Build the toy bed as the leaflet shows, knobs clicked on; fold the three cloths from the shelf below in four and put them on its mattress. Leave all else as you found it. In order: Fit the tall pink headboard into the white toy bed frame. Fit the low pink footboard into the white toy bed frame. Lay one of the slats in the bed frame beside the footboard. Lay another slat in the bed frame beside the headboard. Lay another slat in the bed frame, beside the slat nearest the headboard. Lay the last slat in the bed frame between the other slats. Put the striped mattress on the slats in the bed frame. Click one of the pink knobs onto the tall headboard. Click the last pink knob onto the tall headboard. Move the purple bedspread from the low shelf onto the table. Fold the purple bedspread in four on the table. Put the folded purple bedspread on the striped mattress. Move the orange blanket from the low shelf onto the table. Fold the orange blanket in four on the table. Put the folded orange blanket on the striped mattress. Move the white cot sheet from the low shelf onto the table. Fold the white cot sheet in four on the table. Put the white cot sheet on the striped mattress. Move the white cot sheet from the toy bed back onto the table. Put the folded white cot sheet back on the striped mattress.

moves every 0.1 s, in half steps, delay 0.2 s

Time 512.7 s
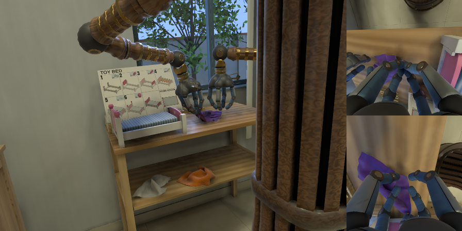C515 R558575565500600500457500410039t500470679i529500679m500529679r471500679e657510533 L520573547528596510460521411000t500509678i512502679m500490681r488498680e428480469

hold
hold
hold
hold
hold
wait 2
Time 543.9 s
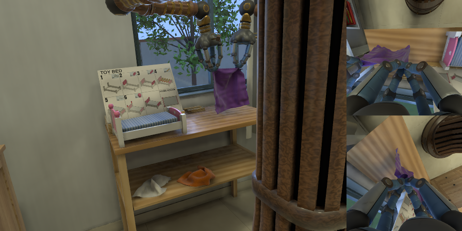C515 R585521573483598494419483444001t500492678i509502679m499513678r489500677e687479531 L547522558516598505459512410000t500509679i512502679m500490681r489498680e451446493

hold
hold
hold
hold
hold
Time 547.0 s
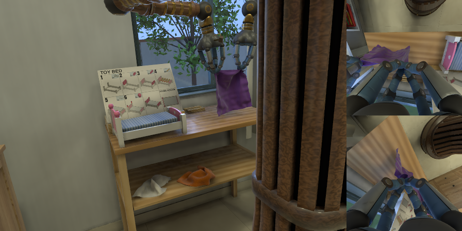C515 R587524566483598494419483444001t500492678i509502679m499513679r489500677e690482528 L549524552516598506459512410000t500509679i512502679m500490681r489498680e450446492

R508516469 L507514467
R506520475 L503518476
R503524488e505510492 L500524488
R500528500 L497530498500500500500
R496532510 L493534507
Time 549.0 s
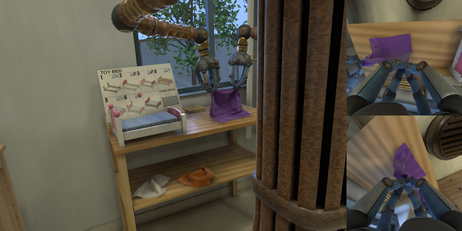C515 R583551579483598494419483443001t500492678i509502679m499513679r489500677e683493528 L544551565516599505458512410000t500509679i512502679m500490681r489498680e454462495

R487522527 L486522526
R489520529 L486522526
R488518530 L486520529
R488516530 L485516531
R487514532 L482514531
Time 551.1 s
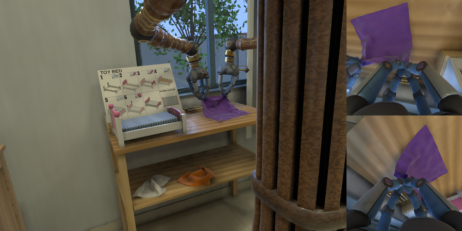C515 R573564607483598494419483444001t500492678i509502679m499513679r489500677e662493540 L534565592516598506459512410000t500509679i512502679m500490681r489498680e469472501

L499498494
R503500495 L501498491
R505500492 L503498488
R508502488 L506496483
R510504485 L510496478e501496503
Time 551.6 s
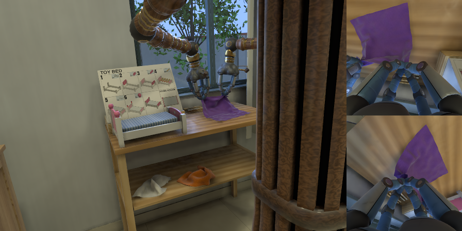C515 R573564606483598494419483444001t500492678i509502679m499513679r489500677e662494539 L534565592516598506459512410000t500509679i512502679m500490681r489498680e469472501

R513508480 L513496473
R515508476 L516494468
R515508476 L516494468
R514508478499502497500e510500495 L516496468
R512510477502502494500 L516502468499498502500
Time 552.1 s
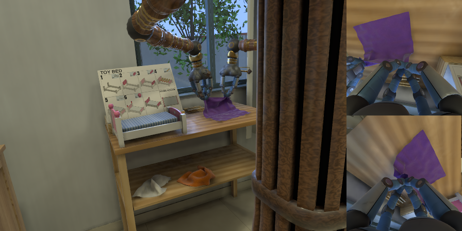C515 R576566602483598494419483443001t500492678i509502679m499513679r489500677e666496537 L538564586516599506459512410000t500509679i512502679m500490681r489498680e466471500

R512512477503504492500 L515506469497494505500
R512512477503504492500 L515510469496492507500e516496508
R514512478503504492500 L516510472496490507500
R512512477501504491500 L516512472497490505500
R512512477501506491500 L515514469496490507500
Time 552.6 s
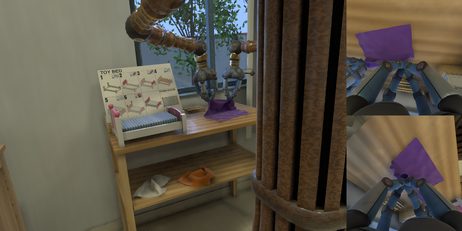C515 R579570597487599496417487446001t500492678i509502679m499513679r489500677e670497534 L543566579513599505462509408000t500509679i512502679m500490681r489498680e466470500

R510512478504506490500 L515514469496490507500
R512514477504504490500 L516514472497490508500
R511514479502502494500 L516516472497490508500
R511514479500502496500 L516516472496492507500e523504508
R511516479 L513518473e517504506
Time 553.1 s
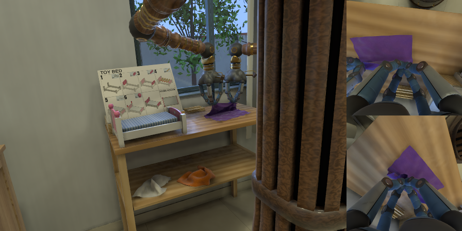C515 R582573592494600499414494449001t500492678i509502679m499513679r489500677e672499532 L547569572507600503470505405000t500509679i512502679m500490681r489498680e469470501

R510516480 L512520474499498502500
R510514480 L513524473
R511514479 L512524474
R513516480 L512522474
R512518481 L513522475
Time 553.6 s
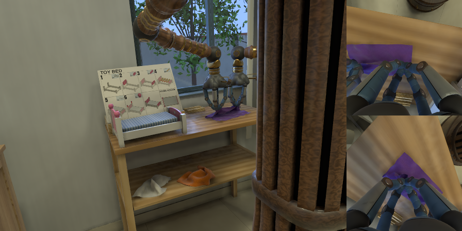C515 R585578587496600499413496450001t500492678i509502679m499513679r489500677e675502529 L551575566503600501474502403000t500509679i512502679m500490681r489498680e472472502

R508518484 L512526477
R505520489e500504496 L510526478
R503518495 L504524486
R501516498 L500522493
R501512498 L498518496
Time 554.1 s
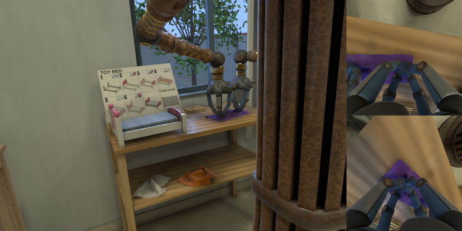C515 R588584582496600499414496450001t500492678i509502679m500513679r489500677e678504526 L555583559503600501474502403000t500509679i512502679m500490681r489498680e473476501

R500508500 L498510499
L498504499
hold
R499498497
hold
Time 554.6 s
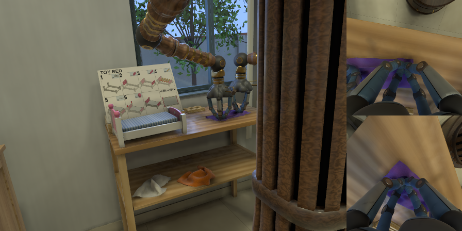C515 R588587583496600499414496450001t500492678i509502679m500513679r489500677e677505526 L555587559503600501474501403000t500509679i512502679m500490681r489498680e474479501

hold
R502498497
R503498492501500498500 L499498497
R505498489502500497500 L500498496501500503500
R506496487502500497500 L500498496500500504500
R506498487500500496500 L502500497498500503500
R506500490500500496500 L502502497498500503500
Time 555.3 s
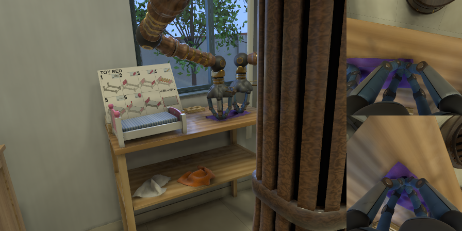C515 R589587581497600499413497450001t500492678i509502679m500513679r489500677e678505525 L555587559502600501474501403000t500509679i512502679m500490681r489498680e474479501

R502502494 L500504496
R499504497 L498504496e508500503
L498502496
R499500497
L498502496
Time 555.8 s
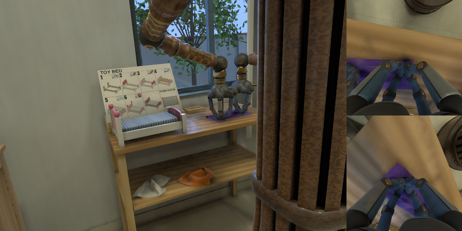C515 R590588580500600500413500450001t500492678i509502679m500513679r489500677e678506525 L555588559500600500474500403000t500509679i512502679m500490681r489498680e477479502

hold
Rm500472481r524500484 Lt500480487i470498479m500532476r530502478
R503500499t500509492i482498486m500482487r514500490 Lt500489492i481498486m500520485r519502486
R506500499t500490499i505498496m501503496r494500498 L497502493t500508499i503498496m500498494r496502497
R507498500t500481501i525498503m501518501r481500502 Lt500515501i517498500m500480501r479502502
R507498500t500479502i523498501m500521502r478500503 L494500494t500519502i519498501m500477502r480502501
R506498499t500485502i518499502m500517503 Lt500516501i516499502m500482502r484501501
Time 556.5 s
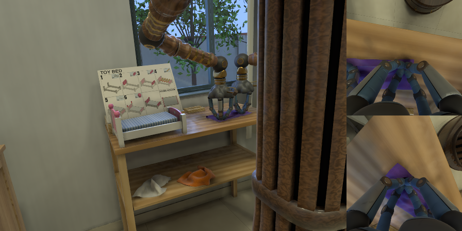C515 R590588580500600500413499450003t500490677i510502677m500513677r488500675e679506524 L556588559500600500474500403002t500511677i513502678m500489679r488498678e477479502

R504498498i506500500m500507501r493500502 L499498494t500508500i507500501r491500500
R506496499m500501500r499500501 L499498494t500502500r497500500
R506498499 L499498494m501500500
R506498499 L499498494i499500500m500501500r501500500
R506500499 L499500494
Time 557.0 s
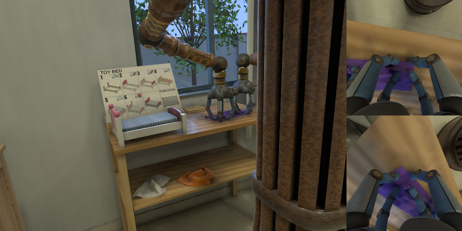C515 R592588580500600500413500450045t500468679i533500679m500533679r467500679e680505524 L555588558500600500474500403044t500532679i531500679m500468679r468500679e476479502

R506500499 Lr501500500
R504500498 L499498494
R506500499 L497500493m500501500
R506500499
R506500499 L498500496
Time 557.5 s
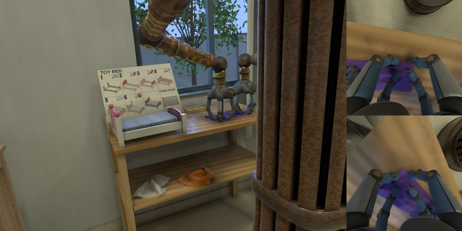C515 R594588580500600500413500450045t500468679i533500679m500532679r468500679e681506523 L555588557500600500474500403043t500531679i531500679m500469679r469500679e475479502

R506500499 L498500496
R504500498 L498500496
L498500496r500501501
hold
hold
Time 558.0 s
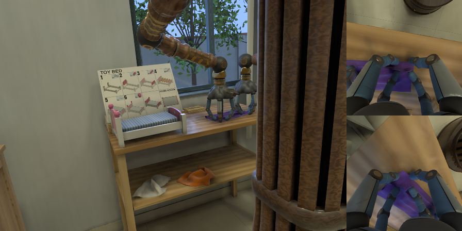C515 R595589581499600500413500450045t500468679i533500679m500532679r468500679e682506522 L554589556500600500474500403042t500531679i531500679m500469679r469499678e475479501

hold
R499492497 L499494497
R499480497 L499484497
R499468497 L499474497
R499458497 L497466498
R503452499500498500500 L496460500
R509452501500496500500 L493454500e493474503
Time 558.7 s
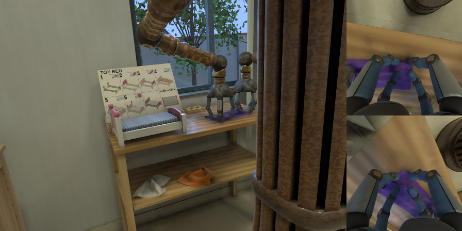C515 R596586580500600500413500450045t500468679i533500679m500532679r468500679e682504523 L554587556500600500474500403042t500531679i531500679m500469679r469500679e474477502

R518462505500488500500 L487456501500502500500e492474502
R527472510500482500500 L480460506500504500500e487478499
R529478511500478500500 L470464509500506500500
R530482512500478500500 L465466513500506500500
R533482512500478500500 L464468512498506499500
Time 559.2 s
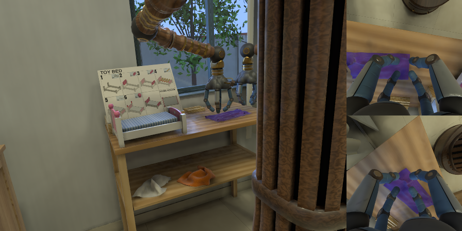C515 R599575582500600500417500444045t500468679i533500679m500532679r468500679e686498523 L552576557500600500473500404042t500531679i531500679m500469679r469500679e470471501

R533482512500478500500 L463468514500508500500
R531482511500478500500 L462470511500508500500
R533482512500478500500 L465470511500506500500
R533482512501480498500e513474501 L464468512500506500500e486480496
R531482511501480498500 L463468514500506500500
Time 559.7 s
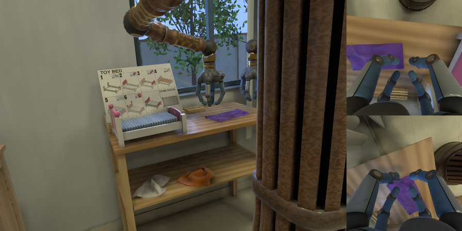C515 R609570586499600500432499426045t500468679i533500679m500532679r468500679e692493522 L542566561500600500466500406042t500531679i530500679m500469679r469500679e463466499

R531482511500478500500 L461468513500506500500
R531482511500478500500 L464470512500506500500
R530484509500482500500 L467472510499506502500
R523486508500486500500 L474478507499506502500
R516490505500488500500 L481482504
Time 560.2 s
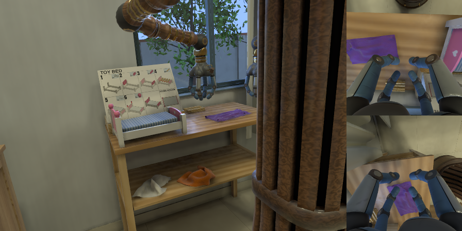C515 R618566589500600500449500414045t500468679i533500679m500532679r468500679e696487520 L532558566500600500460500408042t500531679i530500679m500469679r469500679e457461497

R511492502500492500500 L486488503500502500500
L492494502
R501496498
L499498497
R499498497
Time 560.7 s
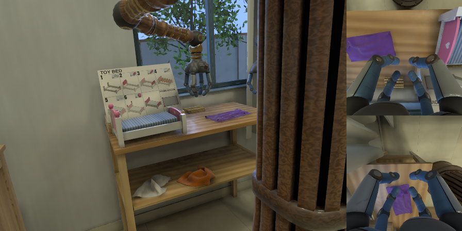C515 R622564591499600500457499410045t500468679i533500679m500532679r468500679e698485519 L527554568500600499457499410042t500531679i530500679m500469679r469500679e455459496

Lt500502500i503500500m500497500r497500500
L507500500504498500500t500508500i508500500m500492500r492500500
L517504504506498502500t500508500i509500500m500491500r491500500e518500509
L529508507508496503500e530500517
L538510510510494504500e536504518
L549514512511494505500e544508521
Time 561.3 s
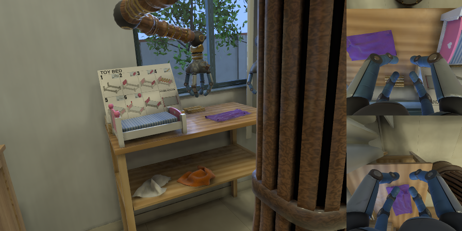C515 R622564591499600500457499410045t500468679i533500679m500532679r468500679e698484519 L529555568499600501458501409055t500538679i537500679m500463679r463500679e457459496

L556514517513492506500e555506526
L559518516515490507500e559512526
L559516519517492506500e560510524
L557520518517492506500e563512521
L555524514516492505500e565516520
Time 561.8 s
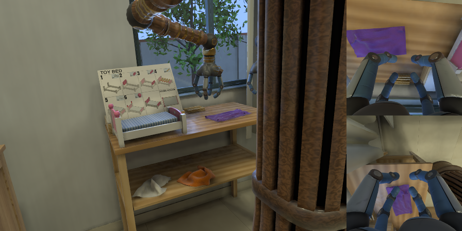C515 R622564591499600500457500410045t500468679i533500679m500532679r468500679e698485519 L543559573493599511465508407060t500539679i540500679m500460679r460500679e469460502

L554530513513494506500
L549536512511498505500
L546540513510500504500
L543542511510502504500
L537538509510502504500e555526507
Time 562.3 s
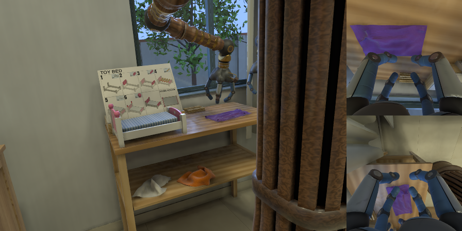C515 R622564591499600500457499410045t500468679i533500679m500532679r468500679e698484519 L558567579487596523470518406060t500539679i540500679m500460679r460500679e485464507

L529532507508500503500e547520504
L521522504506500502500
L514514500
L506508499
hold
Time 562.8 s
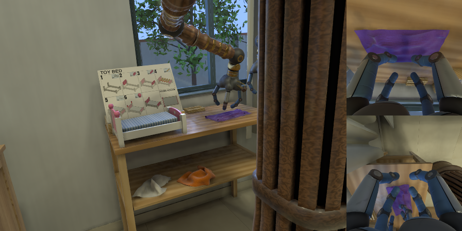C515 R622564591499600500457500410045t500468679i533500679m500532679r468500679e698484519 L567577582484594529469523408060t500539679i540500679m500460679r460500679e498470508

L499498497
hold
hold
L499502497
L499508497
L499516497
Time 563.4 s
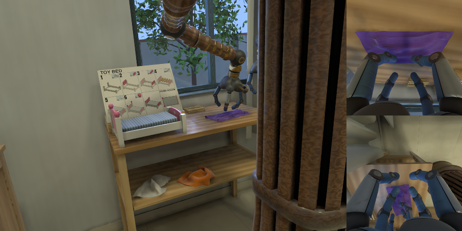C515 R622564591499600500457499410045t500468679i533500679m500532679r468500679e698484519 L568578582484594530468523408060t500539679i540500679m500460679r460500679e499471508

L499520497
L499522497
L497520498
L498516496
L499510497
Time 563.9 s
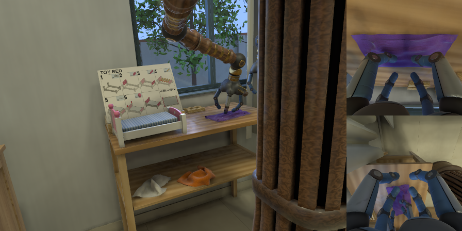C515 R622564591499600500457499410045t500468679i533500679m500532679r468500679e698484519 L568583582484594529468523408060t500539679i540500679m500460679r460500679e500474508

L499504497
hold
hold
L498498499
hold
L499500497
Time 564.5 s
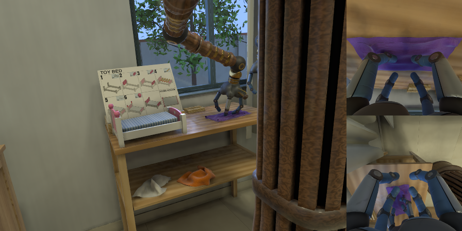C515 R622564591499600500457499410045t500468679i533500679m500532679r468500679e698484519 L568586582484594530468523408060t500539679i540500679m500460679r460500679e501476507

L499502497
L498502499
L498502499t500501500
hold
L498502499
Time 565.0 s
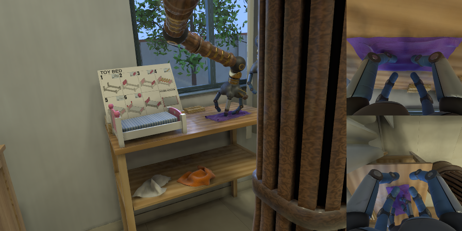C515 R622564591499600500457500410045t500468679i533500679m500532679r468500679e698484519 L568586583484594529468523408059t500539679i540500679m500460679r460500679e501477507

hold
hold
L497504498
hold
Lt500502501i501500501
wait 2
L499504497t500496501i496500501m500505500r506500500
L499504494i496500500
L499504494t500495500i495500500m500506500r506500499
L499504494t500495500i495501500m500506500r507500499
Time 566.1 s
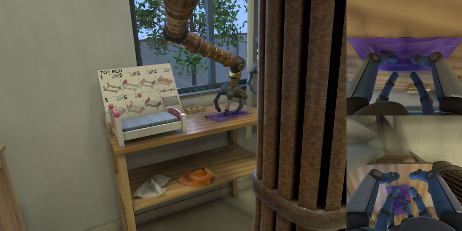C515 R622564591499600500457499410045t500468679i533500679m500532679r468500679e698484519 L568587583484594529468523408054t500536679i537499679m500462679r463500680e501477507

L502504494t500495500i495501500m500506500
L502506494t500496500i495501500m500506500r505500500
L500506493t500496500i496501500m500506499r505500500
Lt500496500i496501500m500506499r505500500
L500504493t500497501i496501501m500505500r505500500
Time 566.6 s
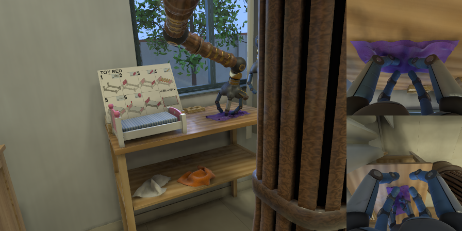C515 R622564591499600500457499410045t500468679i533500679m500532679r468500679e698484519 L569587582484594529468523408037t500528678i529499678m500471679r471500679e501478507

L502506494t500497501i496501501m500504500r505500500
L502506494t500496501i496501501m500505500r505500500
L500506493t500496500i495501500m500505500r505500500
L500506493t500496500i495501500m500505500r505500500
L500506493t500496500i495502500m500505500r506500500
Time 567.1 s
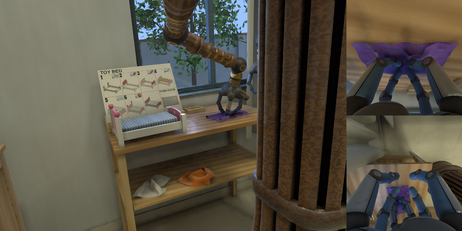C515 R622564591499600500457500410045t500468679i533500679m500532679r468500679e698484519 L569588581484594529468523408022t500520679i522498679m500479679r479500679e501478507

L502504494t500497501i496502501m500505500r506500500
L502504494t500497501i496502501m500506500r506500500
L502506494t500497501i496502501m500506500r506500500
L500506493t500496500i495502500m500506499r506500499
L501506491t500495500i494502500m500507499r507500499
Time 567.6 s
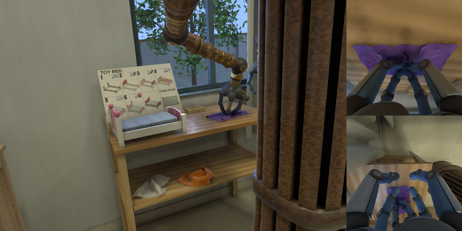C515 R622564591499600500457499410045t500468679i533500679m500532679r468500679e698484519 L570588580484594530468523408008t500514679i514498679m500486680r486500680e501478507

Lt500495500i498502499m500508500r509500501
L500508493t500494500m500509501r509500500
L502508494t500497498i495504498m501511498r511500497
Lt500490494i483504492m500519490r520500490
L500506496t500483489i472504484m500530481r532500482
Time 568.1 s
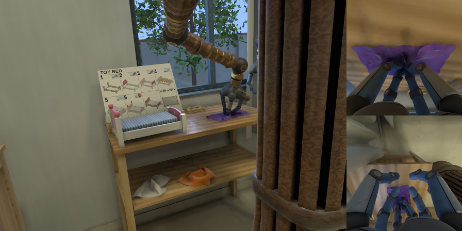C515 R622564591499600500457500410045t500468679i533500679m500532679r468500679e698484519 L570588579484594530468524408001t500509680i514495680m499489684r490500684e501478507

Lt500476485i465504477m500538474r541499474
Lm500537474
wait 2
L500502496
L500498496
L499492497
L499486497
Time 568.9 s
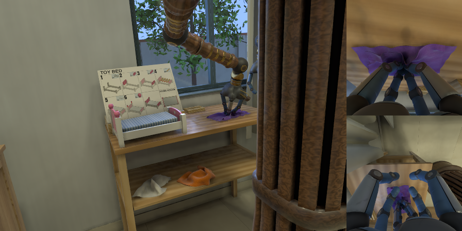C515 R622564591499600500457499410045t500468679i533500679m500532679r468500679e698484519 L570588579484594530468524408000t500509680i512496680m500491683r491501683e501478507

L499480497t500482489i473504483m501529482r532499482
L499476497t500488493i481504489m501520488r522499488
L499474497
L499474497
L499476497m501521489
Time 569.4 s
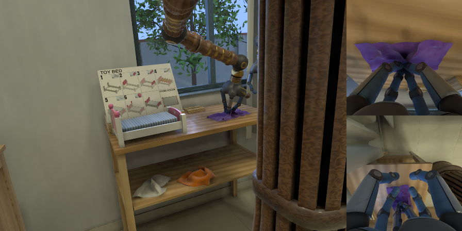C515 R622564591499600500457499410045t500468679i533500679m500532679r468500679e698484519 L570584579484594530468524408000t500510680i512496681m499491683r490501684e500476507

L499476497
L499480497
L498482499e505490503
L498486499
L499490497
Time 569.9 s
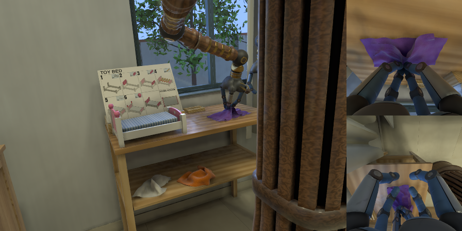C515 R622564591499600500457499410045t500468679i533500679m500532679r468500679e698484519 L570578579484594530468523408000t500510680i512496681m499491683r490501684e498473508

L499494497
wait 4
L498498496
hold
hold
hold
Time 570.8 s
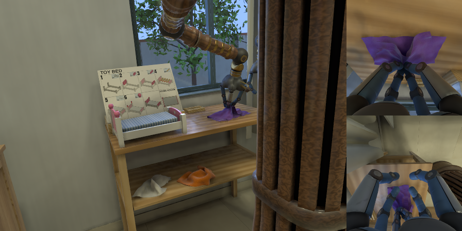C515 R622564591499600500457499410045t500468679i533500679m500532679r468500679e698485519 L570576579484594530468523408000t500510680i512496681m499491683r490501684e498471508

L498500496
L498504496
L498510499
L498512499
L499514497
L499516497
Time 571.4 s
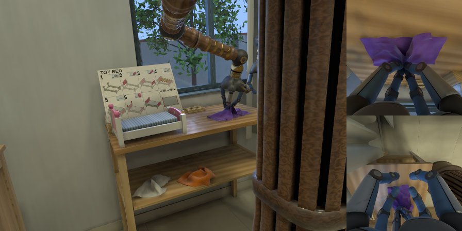C515 R622564591499600500457499410045t500468679i533500679m500532679r468500679e698485519 L570578579484594529468523408000t500510680i512496681m499491683r490501684e498472508

L499520497
L499520497
L499520497e511510498
L499518497503500499500
L499514497
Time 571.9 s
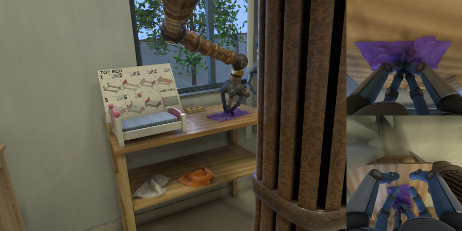C515 R622564591499600500457499410045t500468679i533500679m500532679r468500679e698485519 L570583579484594529468523408000t500510680i512496681m499491683r490501684e499476508

L498512496
L499510497
L499508497t500487492i480504488m501522487r525499487
L499504497t500485491i477504486m501525485r528499485
Lt500487492i480504488m501522487r525499486
